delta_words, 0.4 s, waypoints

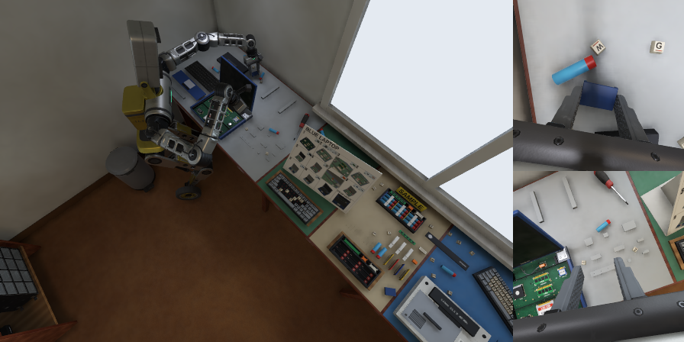R -72 954 763, 39 88 25, 54 0 -84, 44. L -42 1226 1293, 9 98 -19, -89 0 -45, 46. Base. Camera 1268, -2 91 41, 100 2 0

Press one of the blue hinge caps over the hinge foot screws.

L left 65 up 149 near 9 ccw 18 close 10 B500500500
